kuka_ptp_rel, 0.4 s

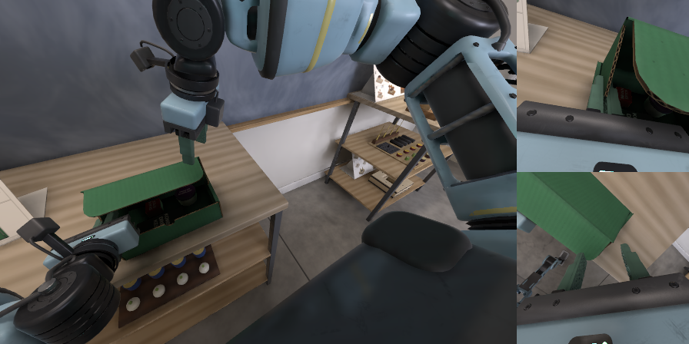R joints 148 29 -98 102 107 -79 20, 503 -75 230, 26 15 -95, 78 -62 11, 55. L joints 95 40 -86 132 -2 -93 88, 540 138 99, 95 1 -30, 2 -100 2, 2. Torso joints 404. Base. Camera 187 -41 430, 64 -37 -68, -50 -87 0

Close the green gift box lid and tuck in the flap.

R: PTP_REL {A1 -2.45, A2 -9.03, A3 1.48, A4 -11.80, A5 6.13, A6 -6.00, A7 -17.51}
L: GRIP(0.0)
